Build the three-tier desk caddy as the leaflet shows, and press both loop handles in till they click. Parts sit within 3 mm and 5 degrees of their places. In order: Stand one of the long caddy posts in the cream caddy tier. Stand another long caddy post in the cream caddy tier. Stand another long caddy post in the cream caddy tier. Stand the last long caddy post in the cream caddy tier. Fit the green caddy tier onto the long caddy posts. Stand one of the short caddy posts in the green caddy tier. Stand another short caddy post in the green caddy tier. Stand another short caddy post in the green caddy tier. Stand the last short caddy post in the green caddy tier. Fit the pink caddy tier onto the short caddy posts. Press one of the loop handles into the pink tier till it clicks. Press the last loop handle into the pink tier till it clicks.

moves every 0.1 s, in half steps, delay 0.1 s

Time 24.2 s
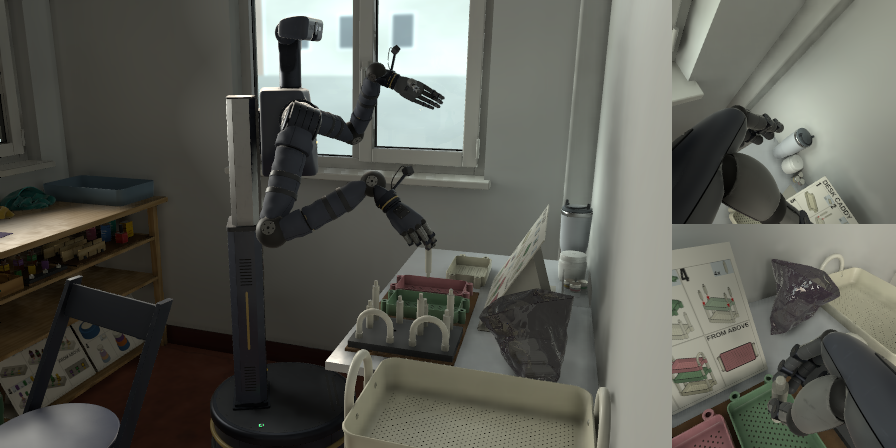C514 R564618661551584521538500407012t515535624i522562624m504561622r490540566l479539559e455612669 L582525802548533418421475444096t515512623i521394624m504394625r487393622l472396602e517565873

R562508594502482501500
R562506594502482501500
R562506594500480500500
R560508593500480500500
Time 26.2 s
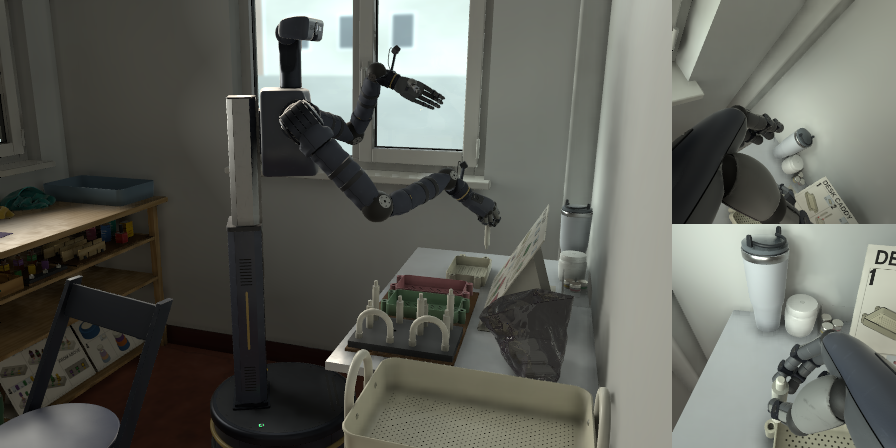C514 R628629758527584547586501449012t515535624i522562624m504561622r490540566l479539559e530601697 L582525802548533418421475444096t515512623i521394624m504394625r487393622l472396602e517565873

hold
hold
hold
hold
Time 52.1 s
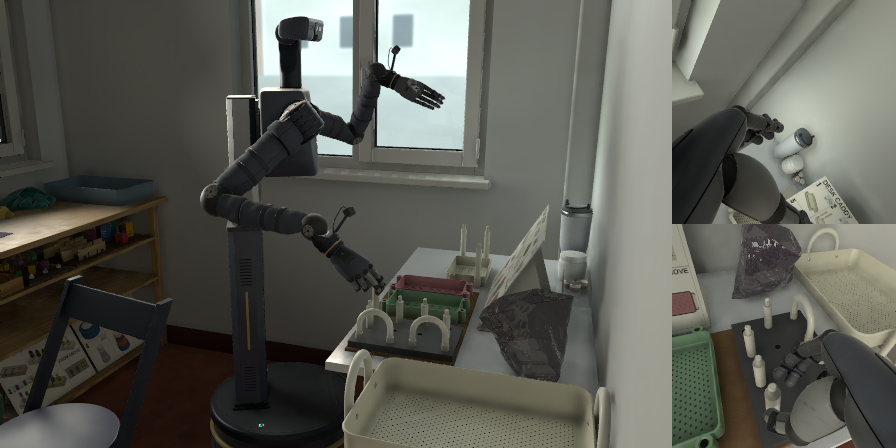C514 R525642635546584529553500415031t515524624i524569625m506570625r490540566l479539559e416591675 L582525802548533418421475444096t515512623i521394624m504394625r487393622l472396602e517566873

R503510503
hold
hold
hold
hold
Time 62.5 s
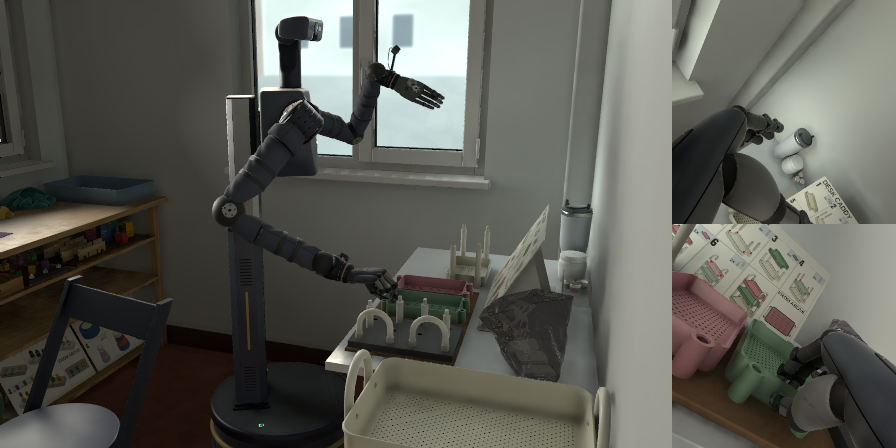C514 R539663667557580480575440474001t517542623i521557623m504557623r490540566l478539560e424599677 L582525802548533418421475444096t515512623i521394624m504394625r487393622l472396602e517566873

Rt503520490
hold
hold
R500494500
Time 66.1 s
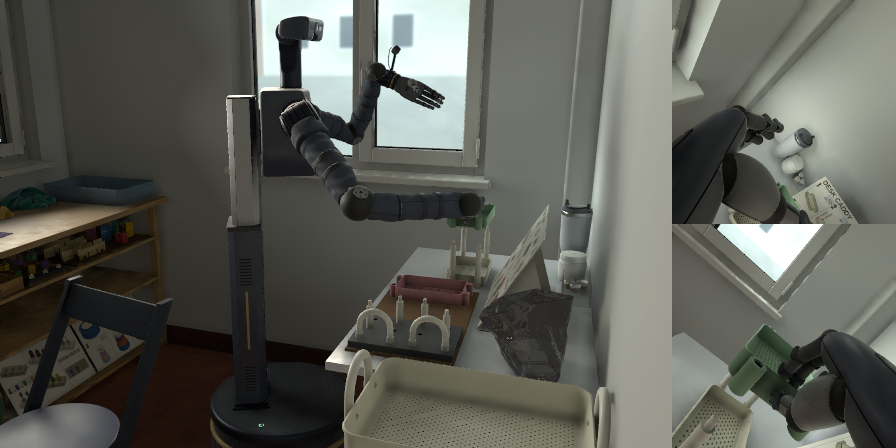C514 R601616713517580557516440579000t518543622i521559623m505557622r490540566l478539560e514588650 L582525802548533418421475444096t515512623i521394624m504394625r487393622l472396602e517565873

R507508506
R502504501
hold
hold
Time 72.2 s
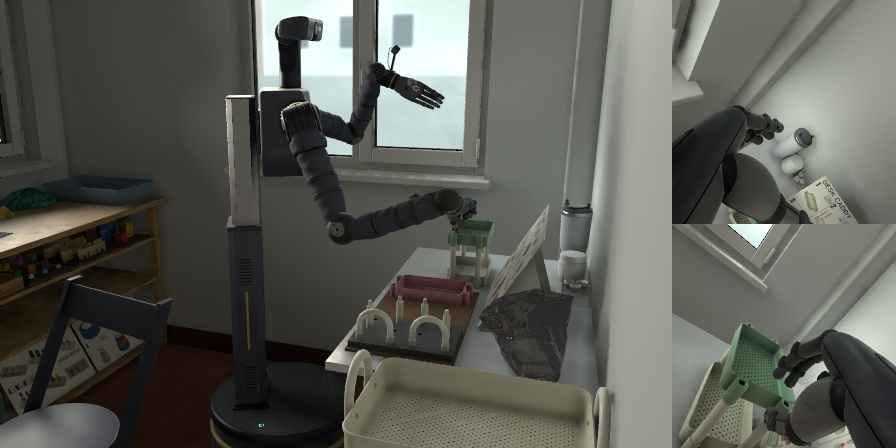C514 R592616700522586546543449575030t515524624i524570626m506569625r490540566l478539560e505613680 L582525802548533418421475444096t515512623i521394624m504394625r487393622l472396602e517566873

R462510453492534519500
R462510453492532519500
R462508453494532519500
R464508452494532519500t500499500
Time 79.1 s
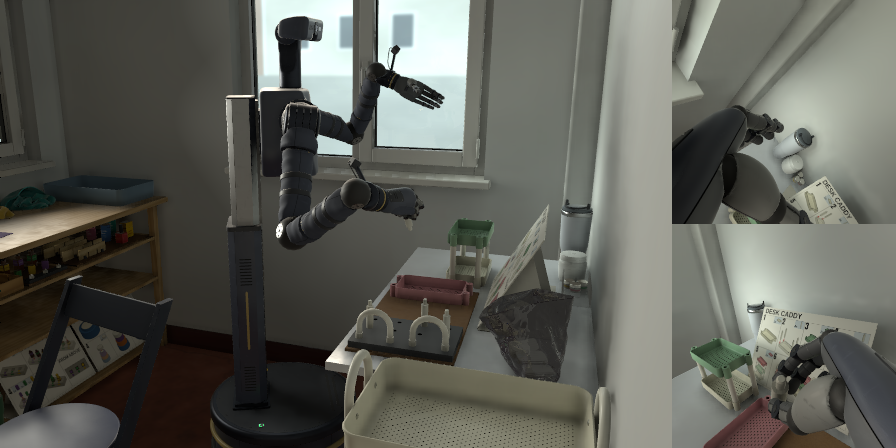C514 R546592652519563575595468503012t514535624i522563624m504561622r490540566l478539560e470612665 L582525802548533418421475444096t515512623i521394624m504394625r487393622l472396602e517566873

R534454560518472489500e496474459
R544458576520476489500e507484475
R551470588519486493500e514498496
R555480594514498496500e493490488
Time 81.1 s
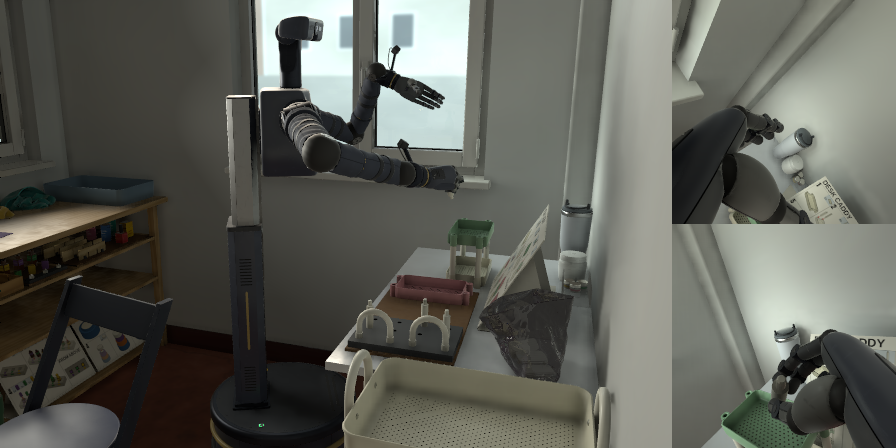C514 R584587713529552580594470486012t514535624i522563624m504561622r490540566l478539560e491551624 L582525802548533418421475444096t515512623i521394624m504394625r487393622l472396602e517565873

R512502516498506501500
R516506522497508503500
R534510539495512509500e547542523
R549514559492516514500e572560538
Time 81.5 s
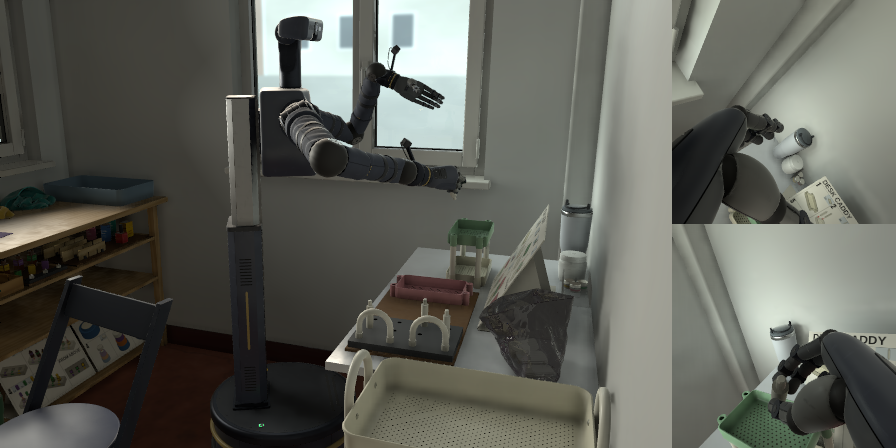C514 R588588717531555578594472482012t514535624i522563624m504561622r490540566l478539560e495554626 L582525802548533418421475444096t515512623i521394624m504394625r487393622l472396602e517565873

R562520573488516517500e594562555
R573522578485516521500e608552570
R578520582483514522500
R580518581480510523500
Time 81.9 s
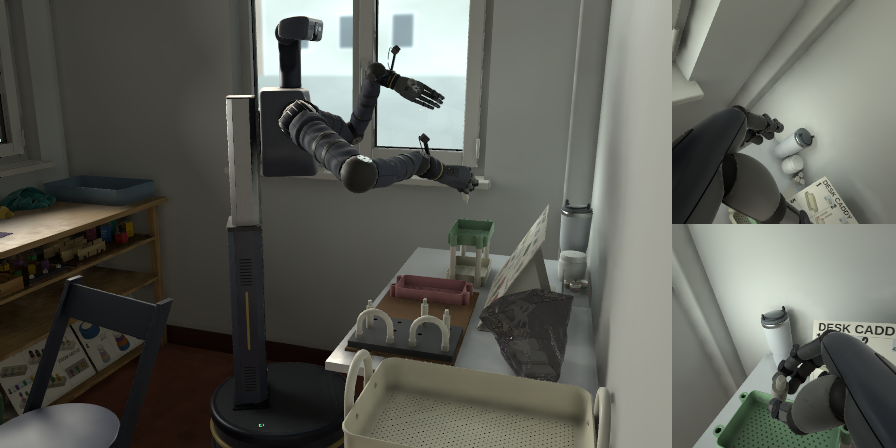C514 R602593732531566569595483473011t514535624i522563624m504561622r490540566l478539560e515566637 L582525802548533418421475444096t515512623i521394624m504394625r487393622l472396602e517566873

R581516579480502523500
R583516579481496521500
R579520578482492518500e583482604
R576528575483488514500
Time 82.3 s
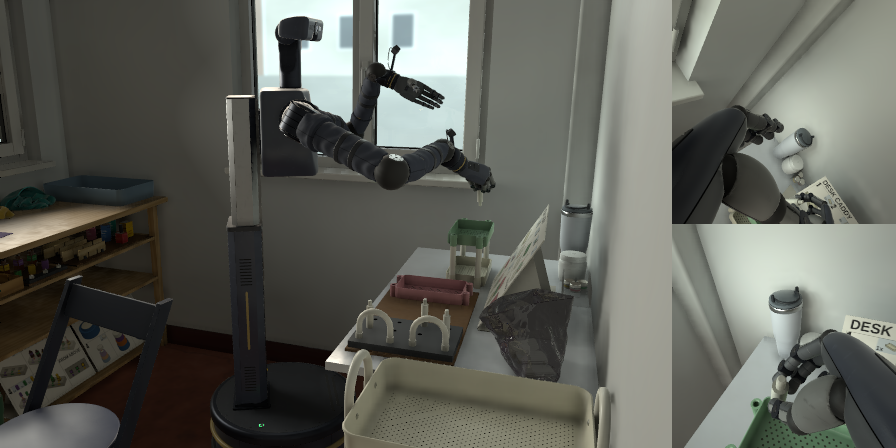C514 R619597749519579559597496475011t514535624i522563624m504561622r490540566l478539560e537569658 L582525802548533418421475444096t515512623i521394624m504394625r487393622l472396602e517565873

R558534557487488509500
R532538533
R511530512500498500500
R502516499
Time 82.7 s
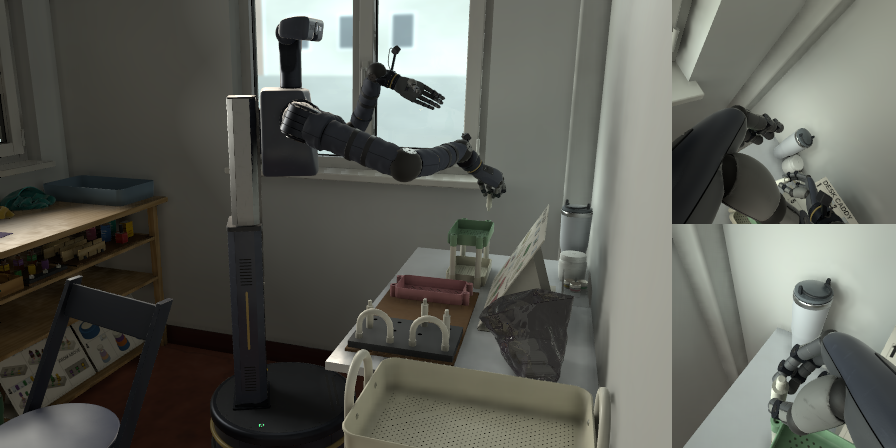C514 R629605760510584553598500482012t514535624i522563624m504561622r490540566l478539560e548567676 L582525802548533418421475444096t515512623i521394624m504394625r487393622l472396602e517565873

hold
R501500498
hold
hold
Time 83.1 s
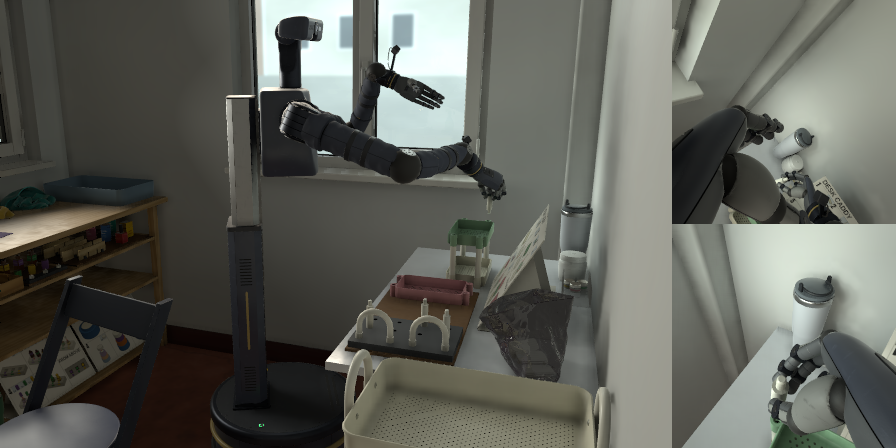C514 R629606759510584554598500482012t514535624i522563624m504561622r490540566l478539560e547568676 L582525802548533418421475444096t515512623i521394624m504394625r487393622l472396602e517566873

hold
R501500498
hold
hold
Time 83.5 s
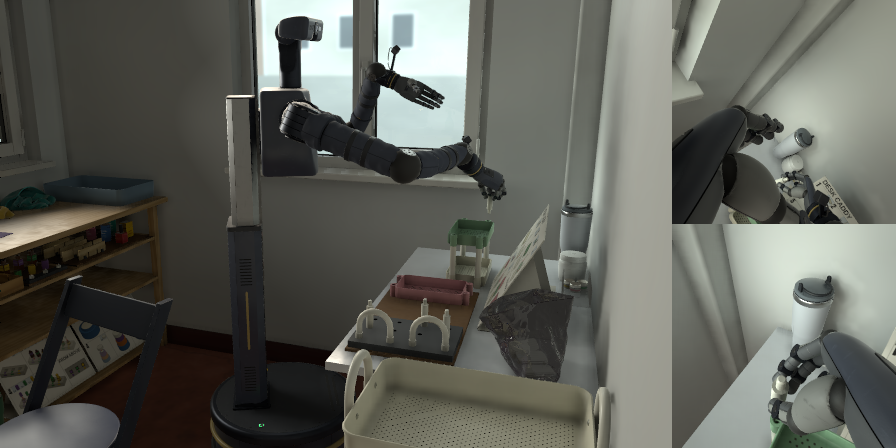C514 R629606759510584554598500482012t514535624i522563624m504561622r490540566l478539560e547568676 L582525802548533418421475444096t515512623i521394624m504394625r487393622l472396602e517566873

R499502502
R499512502496500501500
R498522501491500502500
R497532503492500500500
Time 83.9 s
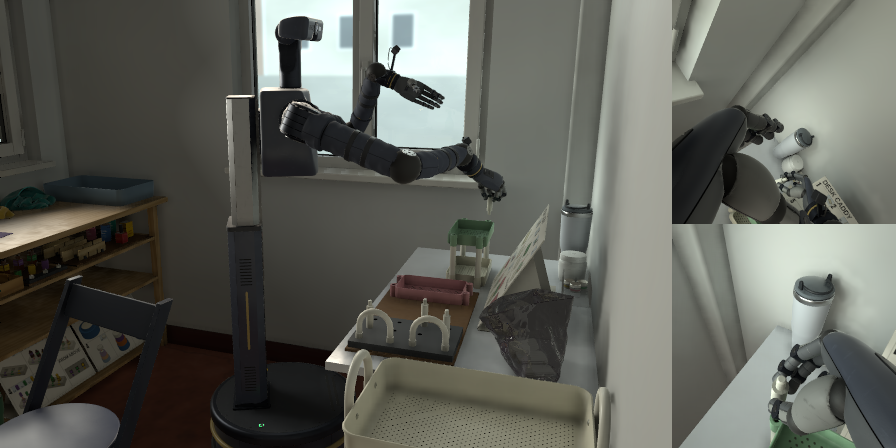C514 R629608759509585552598500482012t514535624i522563624m504561622r490540566l478539560e548568677 L582525802548533418421475444096t515512623i521394624m504394625r487393622l472396602e517566873

R497536503494500500500
R499534502
R500524500
R498514499
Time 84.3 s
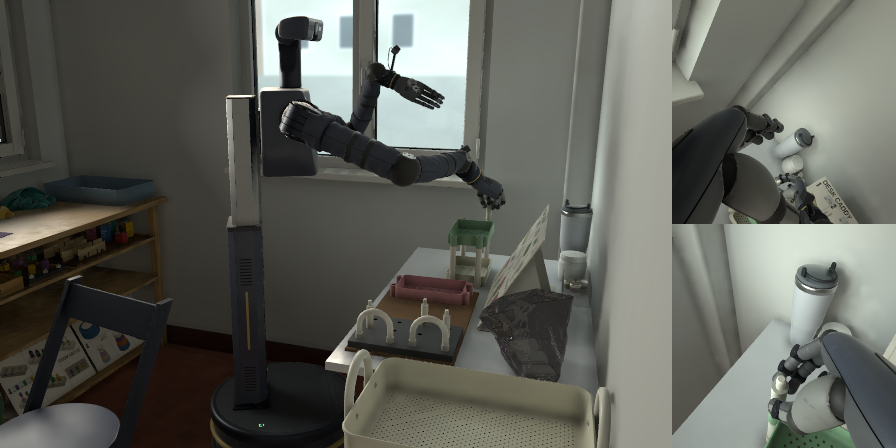C514 R629615760509587549598500482012t514535624i522563624m504561622r490540566l478539560e547570679 L582525802548533418421475444096t515512623i521394624m504394625r487393622l472396602e517566873

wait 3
R500500500t500505498i500497499m500497499
Rt500502500i500499500m500499500
R500498500t500499500i500501500m500501500
R500494500t500498500i500502500m500503500e503490497
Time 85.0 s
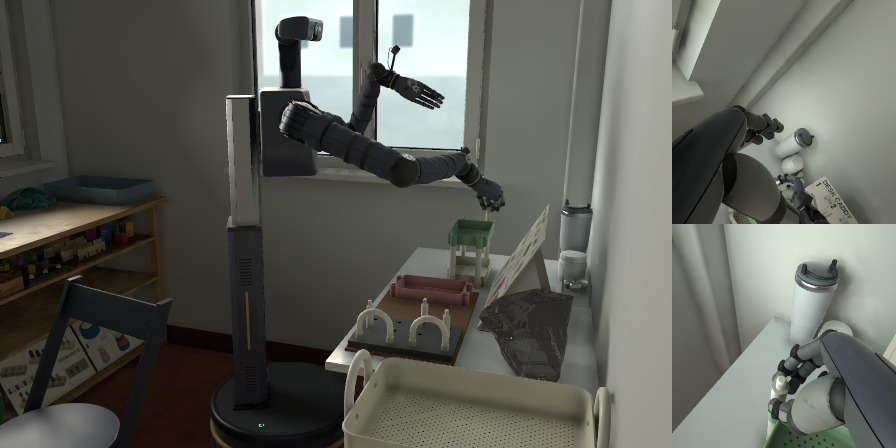C514 R629616760509587549598500482012t514535624i522563624m503561622r490540566l478539560e547571679 L582525802548533418421475444096t515512623i521394624m504394625r487393622l472396602e517566873

R499478496t500497500i500503500m500504500
R497462489t500496500i500504500m500505500
R491446474499504498500t500491500i500505501m501505502
R479440458497510495500t501492500i501503501m502503502
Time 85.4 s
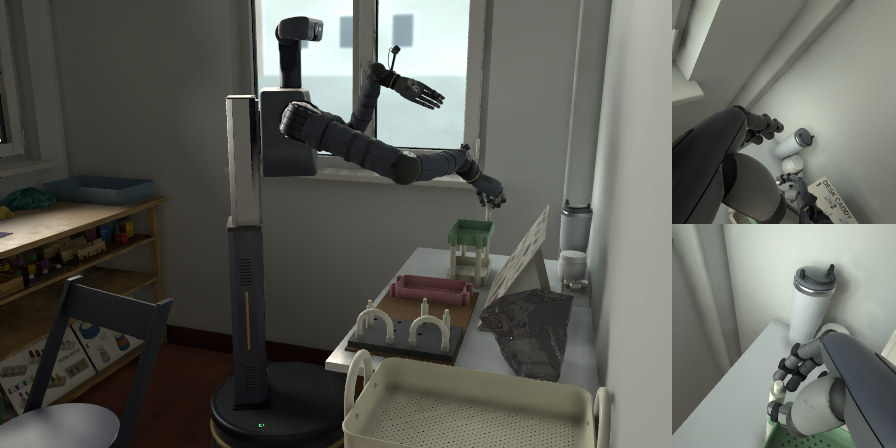C514 R629612759509587549598500482019t514532625i523566624m503565622r490540566l478539560e547569677 L582525802548533418421475444096t515512623i521394624m504394625r487393622l472396602e517566873

R463460441493518489500m502502502
R454486430488524486500m502501501
R452508429482526482500m501501501e469506449
R454514436480526482500
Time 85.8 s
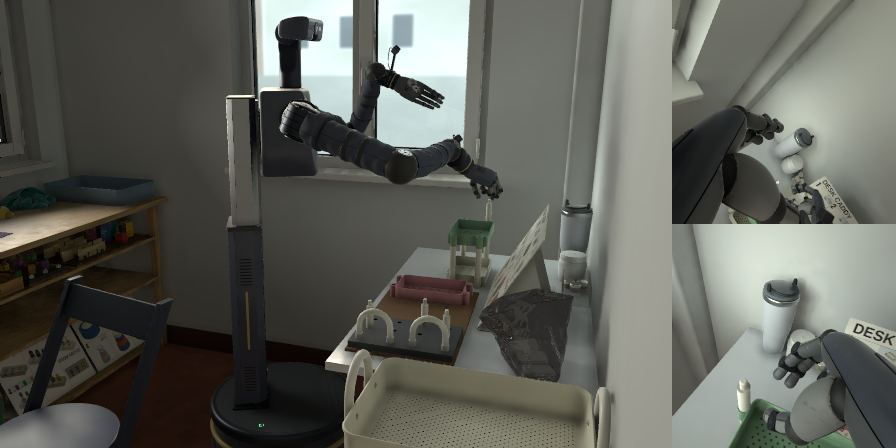C514 R622603747521588542595491470030t515524625i523569625m506569625r490540566l478539560e543567666 L582525802547533418421475444096t515512623i521394624m504394625r487393622l472396602e517566873

R457518443479524481500m500501500
R460518446477524480500
R460518446476526482500
R459516448478526483500
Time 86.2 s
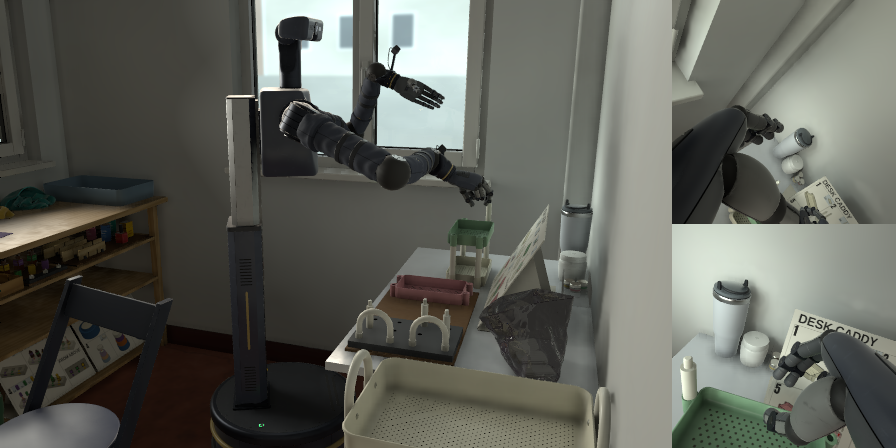C514 R614606733540589523586472456031t515524625i523569625m506570625r490540566l478539560e538570660 L582525802548533418421475444096t515512623i521394624m504394625r487393622l472396602e517566873

R462516447477526485500e491510495
R462518447475526486500
R460518444475528486500
R458520444476530489500
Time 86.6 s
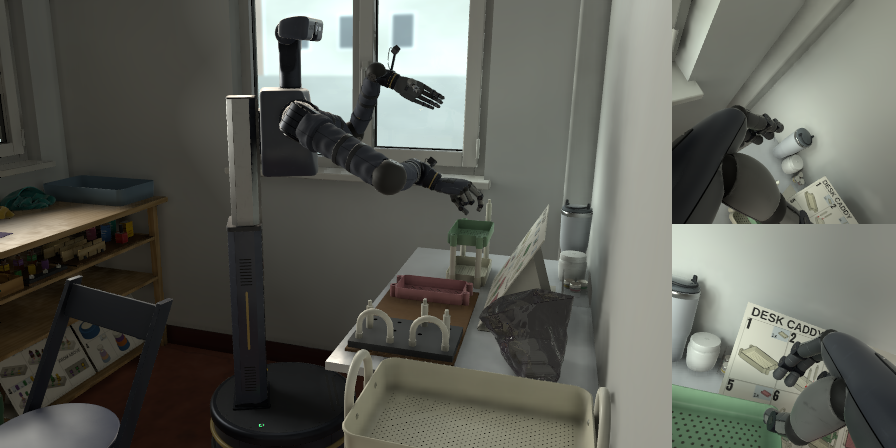C514 R606609720553585499572455447031t515524625i523569625m506570625r490540566l478539560e535572658 L582525802548533418421475444096t515512623i521394624m504394625r487393622l472396602e517565873

R458520439478530489500
R456520437480530492500
R461518442485526495500
R470514453490522497500e481520494
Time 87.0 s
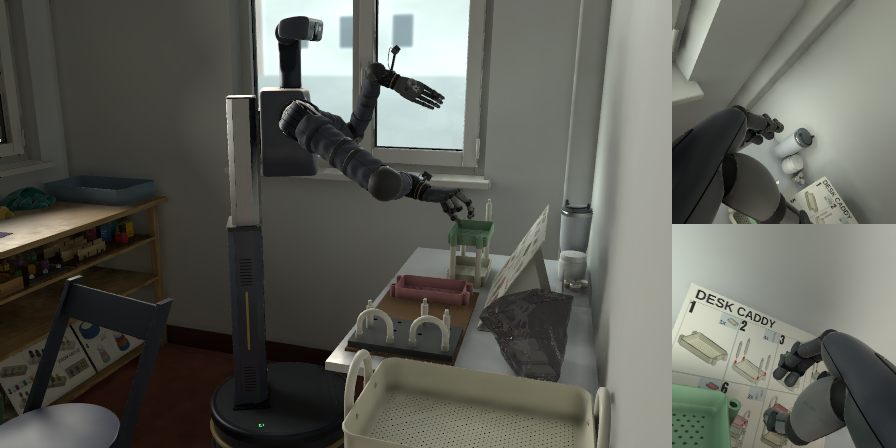C514 R597613707556578474556441442031t515524625i523569625m506570625r490540566l478539560e532577658 L582525802548533418421475444096t515512623i521394624m504394625r487393622l472396602e517566873

R475512459495518496500e453556496
R470514453494520498500e426582497
R458518433496526499500e408582493
R449520418502530499500e404564486
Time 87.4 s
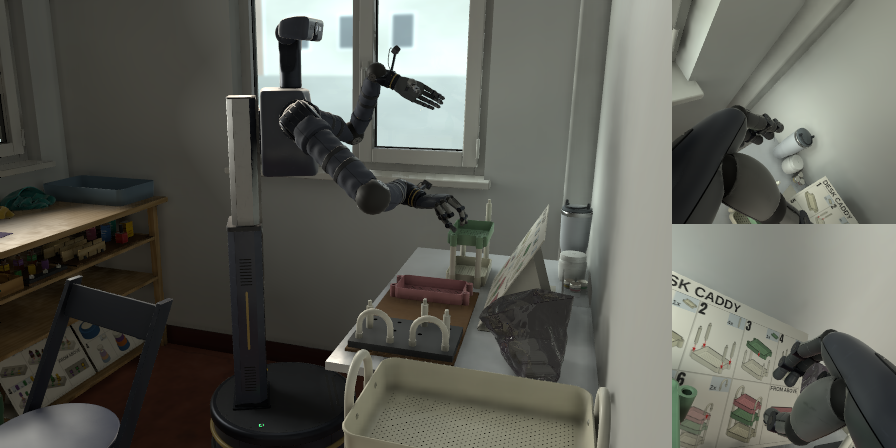C514 R590615696553576462545437437031t515524625i523569625m506570625r490540566l478539560e522587656 L582525802548533418421475444096t515512623i521394624m504394625r487393622l472396602e517566873

R444520408511530499500e410538473
R444520408517528499500e419514463
R447520411523524499500e415508464
R451518414528522498500e409508470
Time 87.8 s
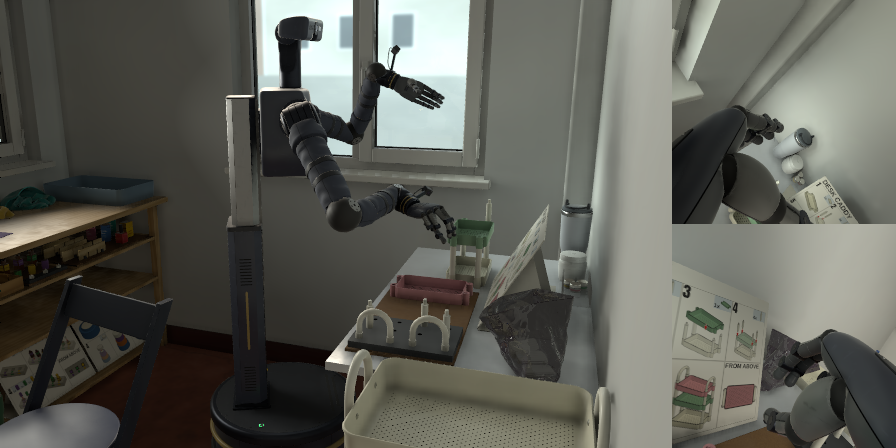C514 R578620677544579457530442425031t515524625i523569625m506570625r490540566l478539560e503596651 L582525802548533418421475444096t515512623i521394624m504394625r487393622l472396602e517566873

R451516419529522494500e416492466
R454514424530520492500
R457514429530520490500
R458514431530520490500
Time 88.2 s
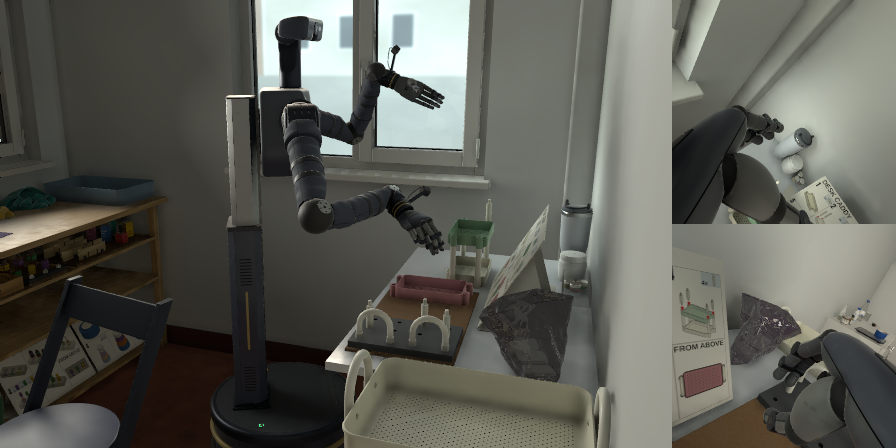C514 R568624660542585469516459410031t515524625i523569625m506570625r490540566l478539560e485594643 L582525802548533418421475444096t515512623i521394624m504394625r487393622l472396602e517565873

R459514434531520488500
R459514434529520486500e435452468
R458516433525522485500
R458520431524524484500
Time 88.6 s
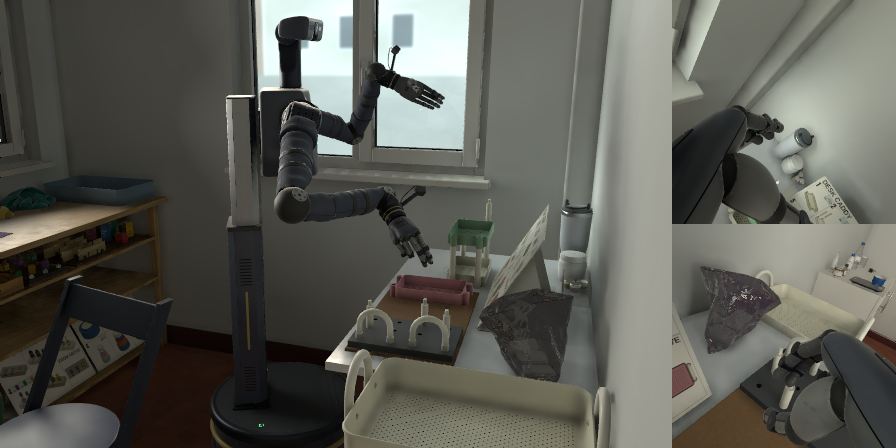C514 R559627646546587482499481402031t515524625i523569625m506570625r490540566l478539560e470584635 L582525802547533418421475444096t515512623i521394624m504394625r487393622l472396602e517566873

R459528427521524485500
R465540429517524486500e442498512
R487556446511518493500e479514515
R512568468503510497500e510528516
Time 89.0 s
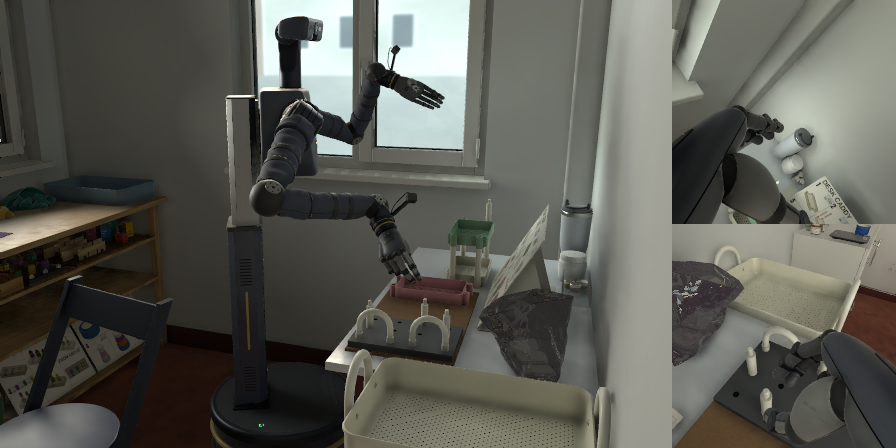C514 R551633631553584488481498402031t515524625i523569625m506570625r490540566l478539560e456581635 L582525802548533418421475444096t515512623i521394624m504394625r487393622l472396602e517566873

R525568485e526534516
R526562491e526534516
R522550496e523530515
R515538498e519522512
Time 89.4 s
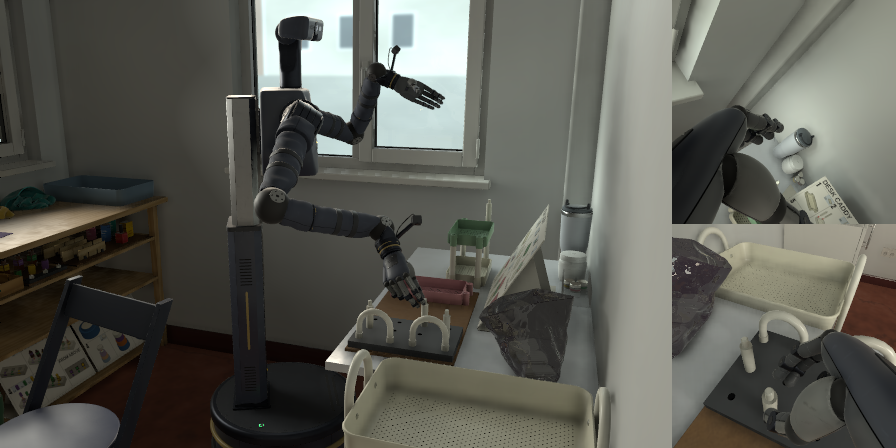C514 R555648626554583486476499403031t515524625i523569625m506570625r490540566l478539560e459588639 L582525802548533418421475444096t515512623i521394624m504394625r487393622l472396602e517566873

R509518498
hold
hold
hold
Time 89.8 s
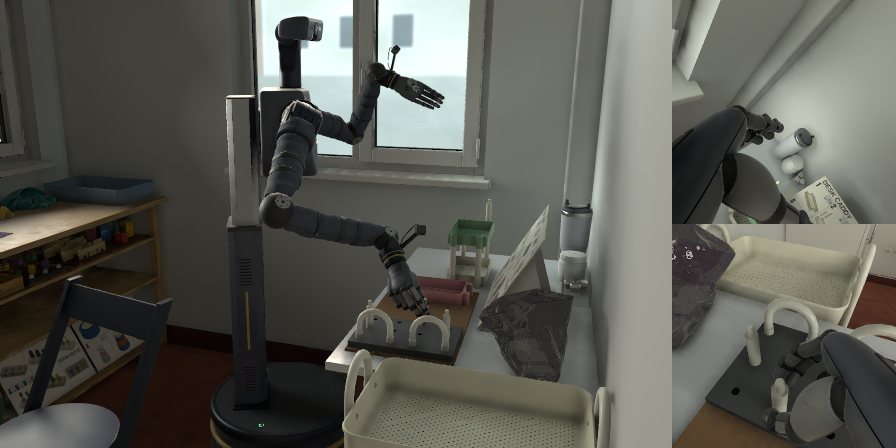C514 R557653626554583486476499403031t515524625i523569625m506570625r490540566l478539560e462590640 L582525802548533418421475444096t515512623i521394624m504394625r487393622l472396602e517566873

R498500499
Rt500504500i499498500m499498500
Rt500506500i499496499m499496499
Rt500506500i499496499
Rt500506499i499496499m499496498
Rt501507499i499496499m499496498
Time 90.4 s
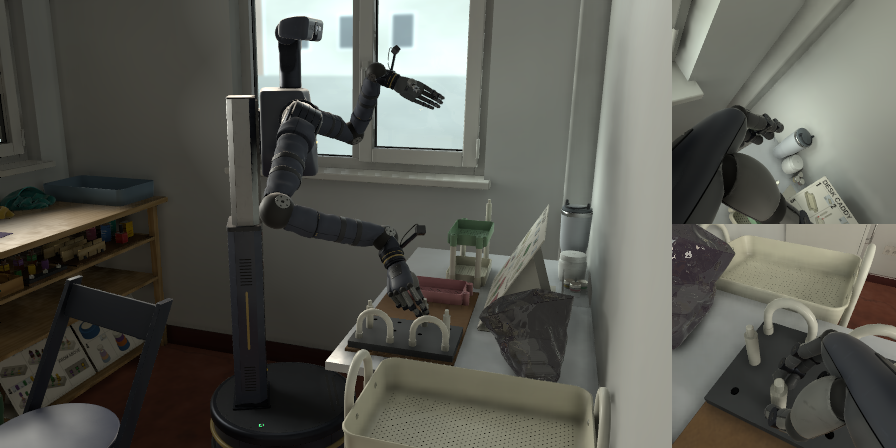C514 R557653625554583486476499403022t515529625i523566625m505567624r490540566l478539560e462590640 L582525802548533418421475444096t515512623i521394624m504394625r487393622l472396602e517566873

Rt501507499i500496499m499496498
Ri500496499m499496499
Rt500506499i500496499m500497499
Rt500508498m500497499
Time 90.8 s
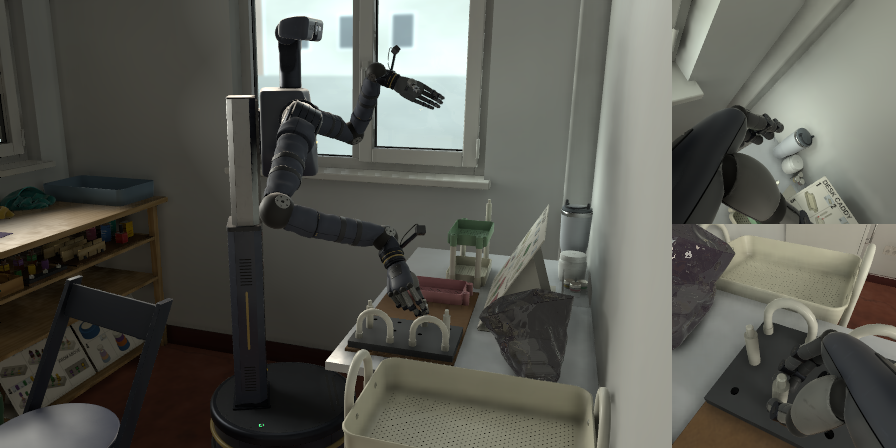C514 R557653625554583486476499403013t516534624i522563624m504562622r490540566l478539560e462590640 L582525802548533418421475444096t515512623i521394624m504394625r487393622l472396602e517566873

Rt499508498i500496499m500496499
Rm500496498
Rt499508498
hold
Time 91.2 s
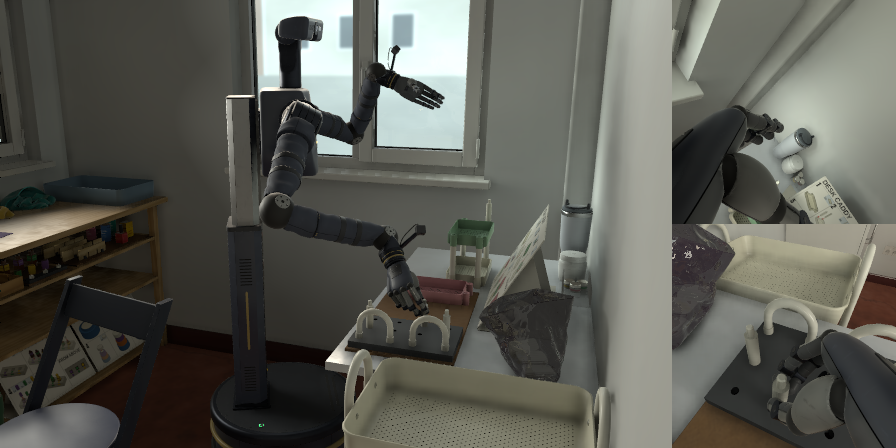C514 R557653625554583486476499403012t515535624i522562624m504561622r490540566l478539560e462590640 L582525802548533418421475444096t515512623i521394624m504394625r487393622l472396602e517566873

R500496500
R500480500
R501458502
R506434516500496500500e499474481
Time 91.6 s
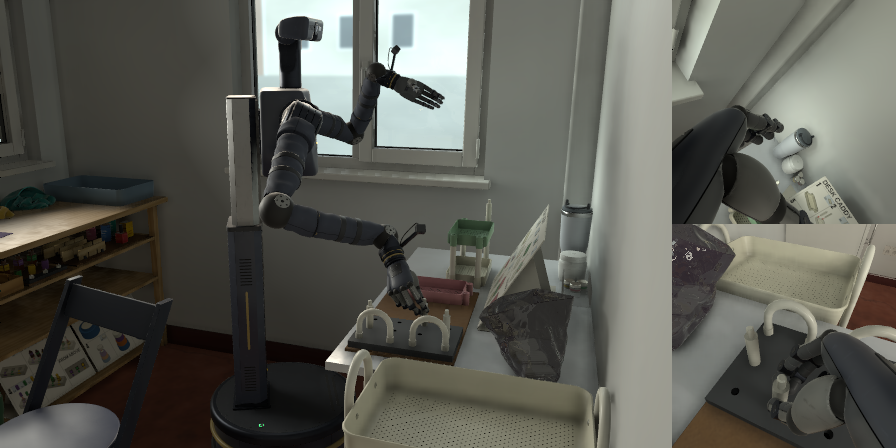C514 R557651626554583487477499403012t515535624i523562624m504561622r490540566l478539560e461590640 L582525802548533418421475444096t515512623i521394624m504394625r487393622l472396602e517566873

R512420535502490501500e507468477
R523422557500484500500e516476482
R530434574500480500500e526490489
R533446585500476500500e535498494
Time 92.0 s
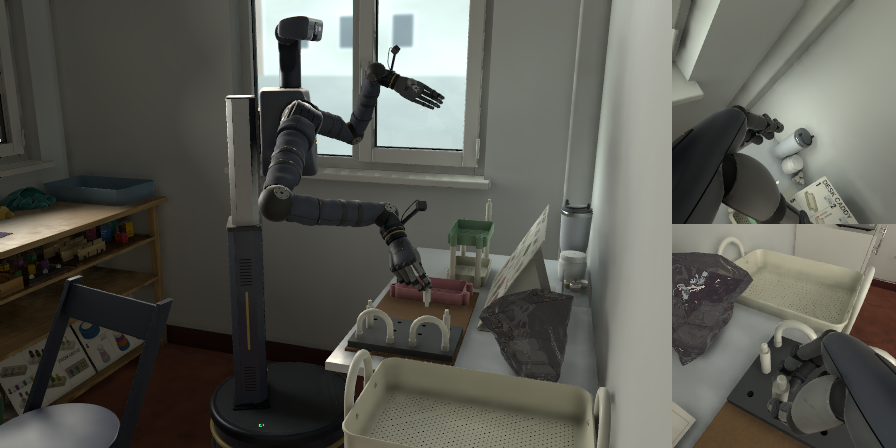C514 R559635633555583490483500401012t515535624i523562624m504561622r490540566l478539560e463584636 L582525802548533418421475444096t515512623i521394624m504394625r487393622l472396602e517565873

R536456590500474500500e540506499
R537462593500472500500e544512505
R536466594500472500500e549518511
R536470594502472501500e552524516
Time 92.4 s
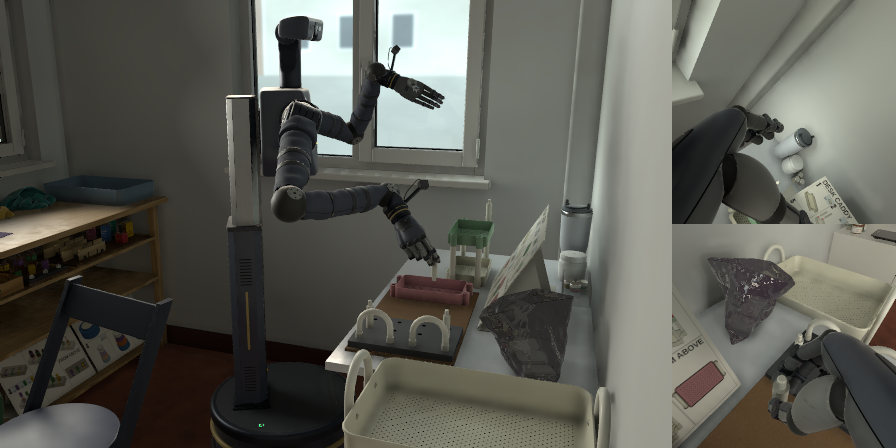C514 R567625652555583500502499400012t515535624i523562624m504561622r490540566l478539560e471585636 L582525802548533418421475444096t515512623i521394624m504394625r487393622l472396602e517565873

R538472595502472501500e554528522
R538472597501472498500e556530529
R538472597501472498500e557532534
R538472597500472500500e559530539
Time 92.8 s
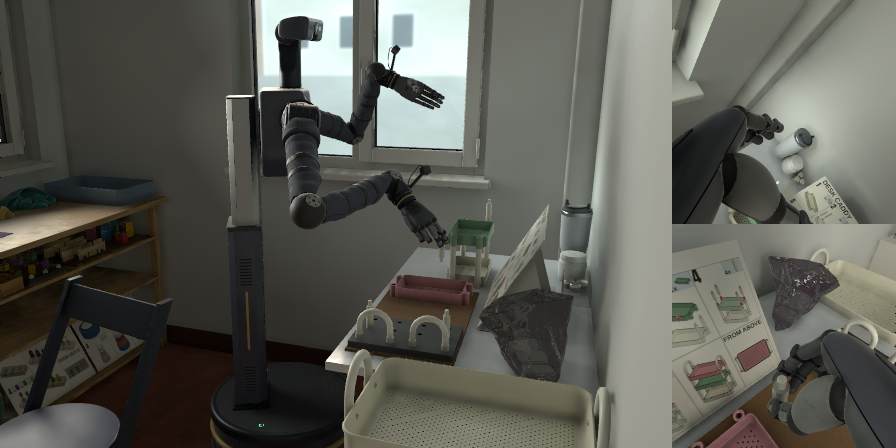C514 R575619673554583512522499402012t515535624i523562624m504561622r490540566l478539560e483591640 L582525802548533418421475444096t515512623i521394624m504394625r487393622l472396602e517565873

R538472597502472501500e563528542
R538474595502472501500e561524546
R538474595500472500500e561522548
R538472595501472498500e562516550
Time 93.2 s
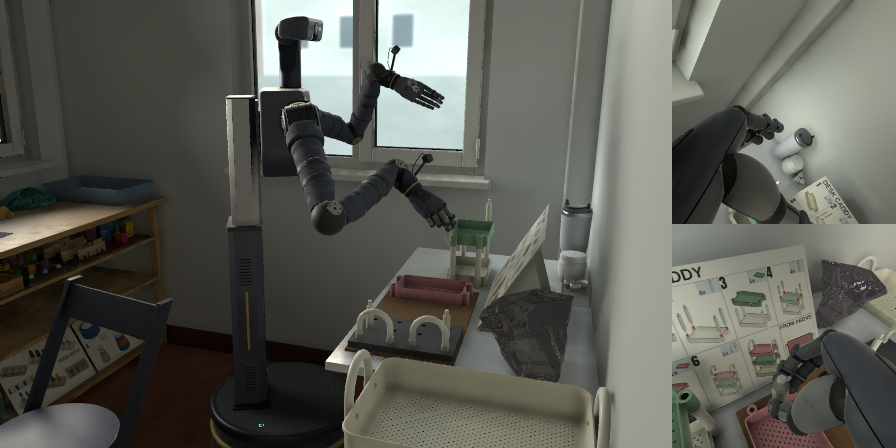C514 R583613695550583523541500409012t515535624i523562624m504561622r490540566l478539560e497598650 L582525802548533418421475444096t515512623i521394624m504394625r487393622l472396602e517566873

R538472597501472498500e562512552
R538474597502472501500e563506554
R538472597502472501500e560502556
R538474597500472500500e558498557
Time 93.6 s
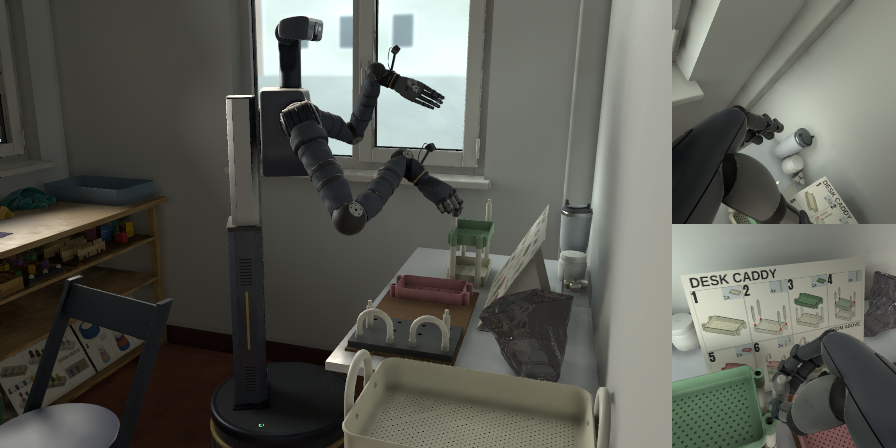C514 R591607716545583532559500419012t515535624i523562624m504561622r490540566l478539560e511600661 L582525802548533418421475444096t515512623i521394624m504394625r487393622l472396602e517565873

R538474597500472500500e558494557
R538476597500472500500e556490558
R538478597501472498500e551488559
R540482598502472499500e547486558
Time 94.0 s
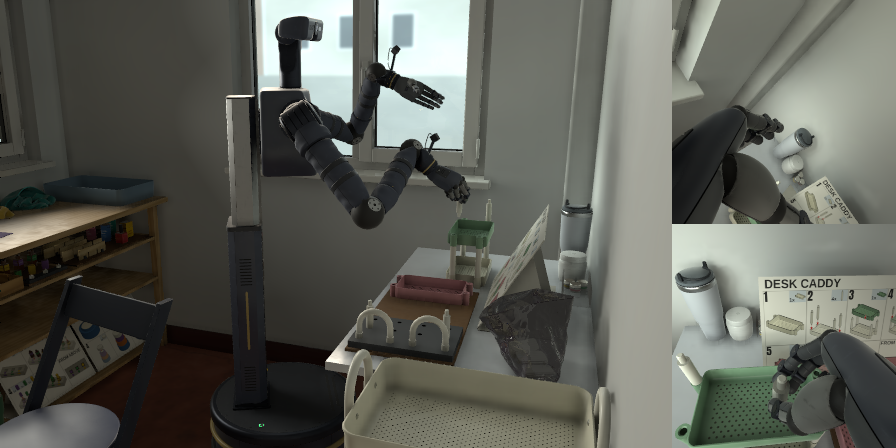C514 R599602737537584541575500433012t515535624i523562624m504561622r490540566l478539560e524599674 L582525802548533418421475444096t515512623i521394624m504394625r487393622l472396602e517566873

R540490598502472501500e541484558
R539504593500474500500e533486556
R533518583501478498500e523492549
R521532556502484499500
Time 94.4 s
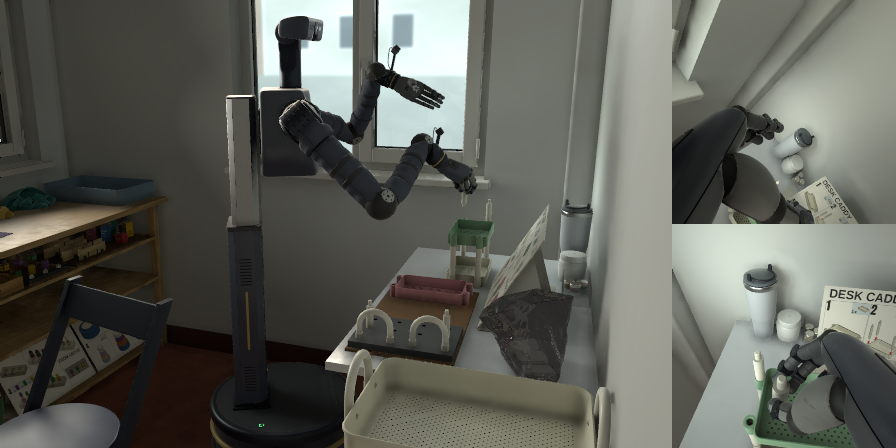C514 R608600759527584547587500450012t515535624i523562624m504561622r490540566l478539560e533596687 L582525802548533418421475444096t515512623i521394624m504394625r487393622l472396602e517565873

R509534526
R503524505500498500500
hold
hold
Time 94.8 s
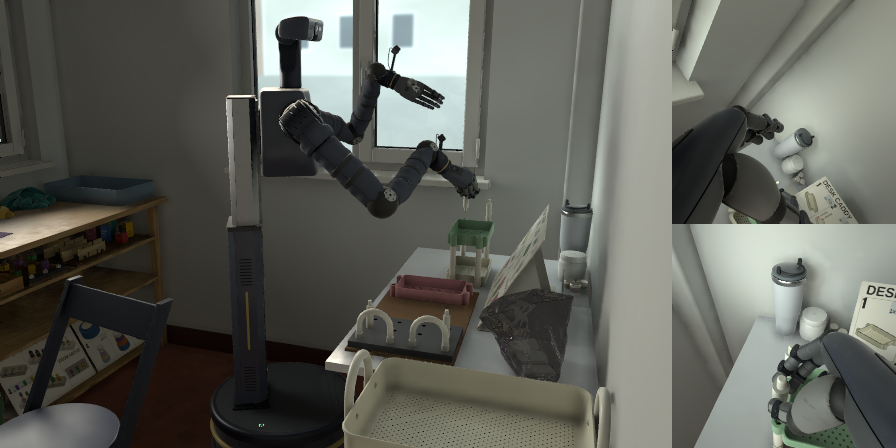C514 R611606767524583550590500457012t515535624i523562624m504561622r490540566l478539560e534597691 L582525802548533418421475444096t515512623i521394624m504394625r487393622l472396602e517566873

hold
R498512501498500499500
R498526501496500499500
R498536501496500499500
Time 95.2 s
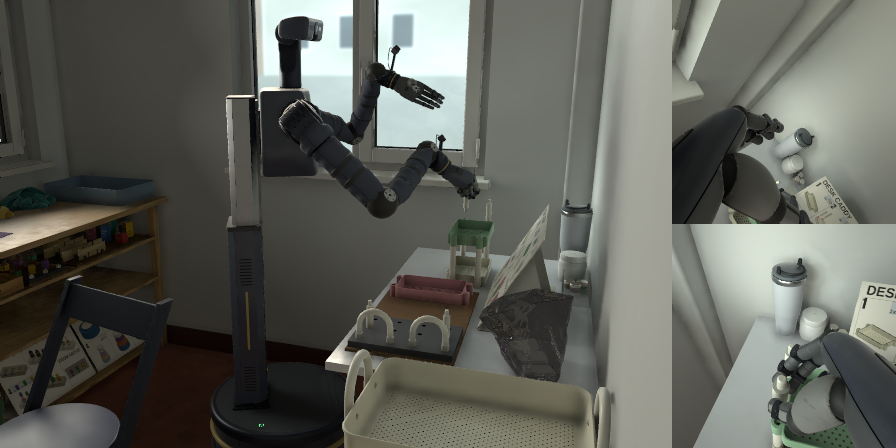C514 R611607767524584549590499457012t515535624i523562624m504561622r490540566l478539560e533597691 L582525802548533418421475444096t515512623i521394624m504394625r487393622l472396602e517566873

R498538501
R498534501498500499500
R498524499
R500514500
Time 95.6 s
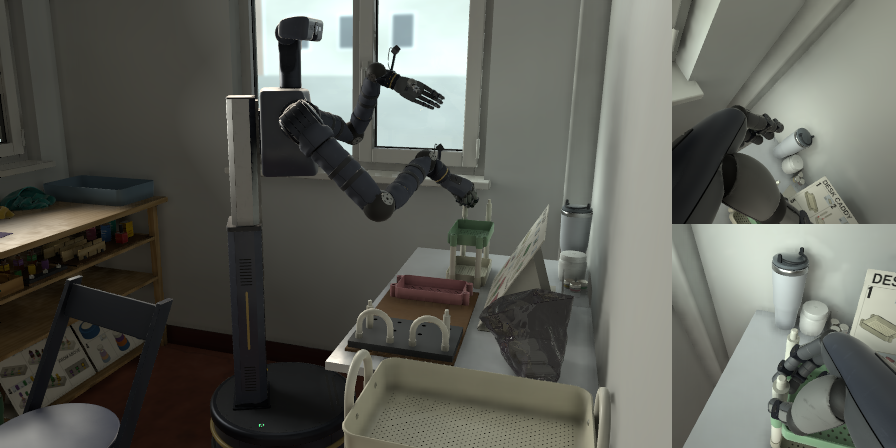C514 R610615767525585547590498457012t515535624i523562624m504561622r490540566l478539560e531599692 L582525802548533418421475444096t515512623i521394624m504394625r487393622l472396602e517566873

hold
hold
hold
R500500500t500506498i500497499m500497498
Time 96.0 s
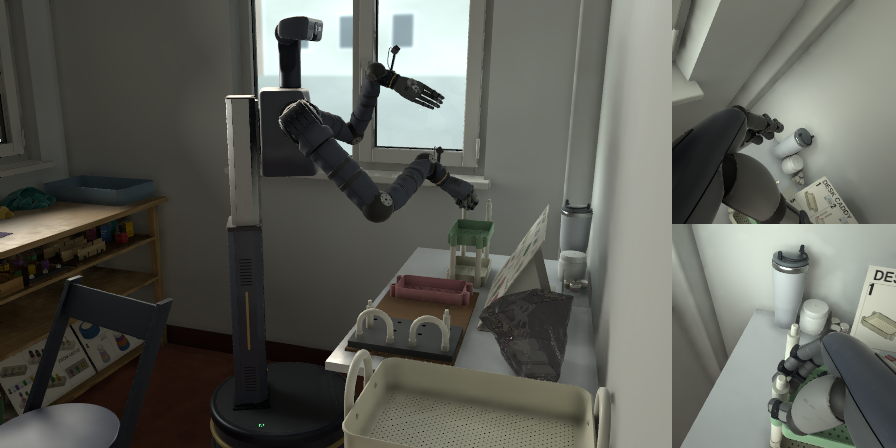C514 R610616767525585547590497457012t515535624i523562624m504561622r490540566l478539560e530600692 L582525802548533418421475444096t515512623i521394624m504394625r487393622l472396602e517566873

Rt500502500i500499500m500499500
R500498500t500499500i500501500m500501500
R501494498t500498500i500502500m500502500
R497478495t500497500i500503500m500504500e509490492
R495460488t500496500i500504500m500505501
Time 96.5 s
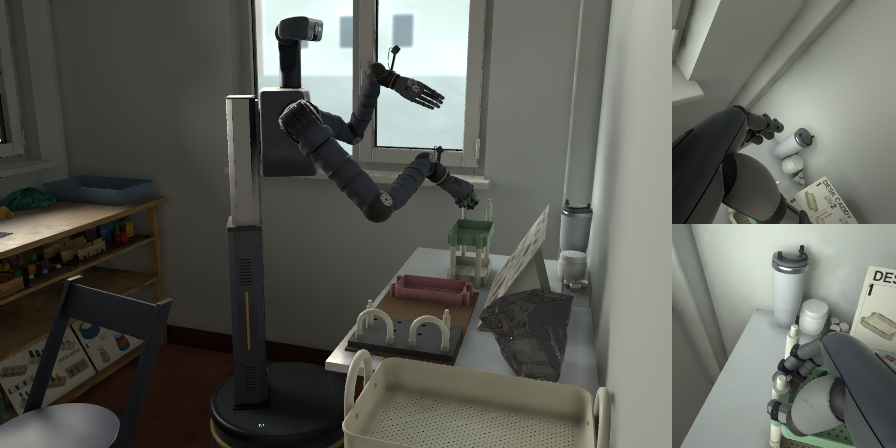C514 R610615767525585547590498457015t515533624i523564624m504563622r490540566l478539560e530600692 L582525802548533418421475444096t515512623i521394624m504394625r487393622l472396602e517566873

R488446471500504500500t500491500i500505501m501506502
R481442452500510500500i501503501m502503503
R472462427500518500500m502502502
R466490404500526500500i501501500e467508442
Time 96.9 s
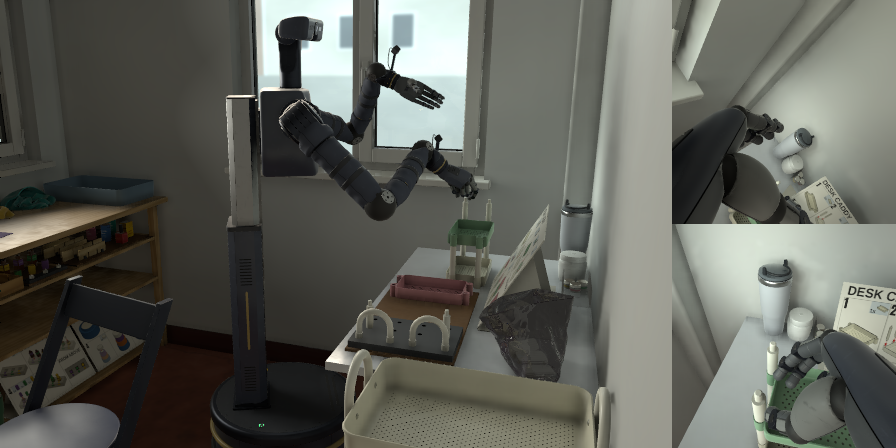C514 R607604759527584546588497452029t515525625i523569625m505568624r490540566l478539560e532597687 L582525802548533418421475444096t515512623i521394624m504394625r487393622l472396602e517566873

R463510395502530501500e457514435
R463520395502532501500m501501500e450514437
R465524395500532500500e447512440
R465524395500532500500e444508442
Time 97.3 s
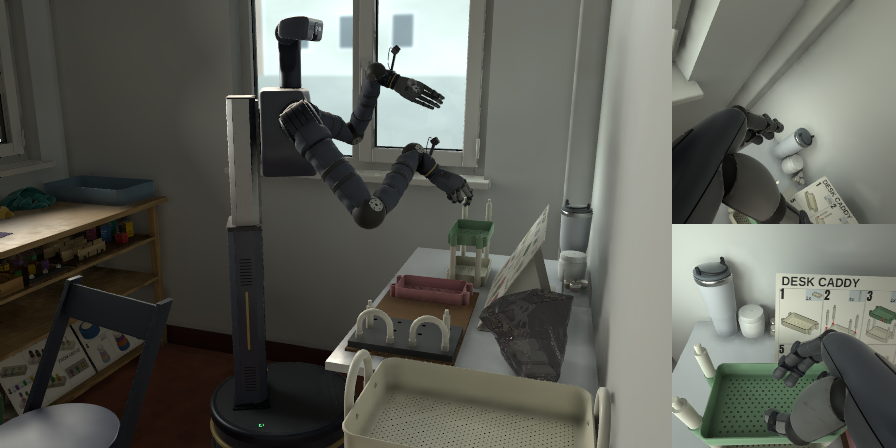C514 R600606737537584540575498434030t514524624i524569625m506569625r490540566l478539560e523600674 L582525802548533418421475444096t515512623i521394624m504394625r487393622l472396602e517566873

R464524397500532500500e444506443
R465522395500532500500e443500445
R465522395500532500500e443496445
R465522395500532500500e443492447
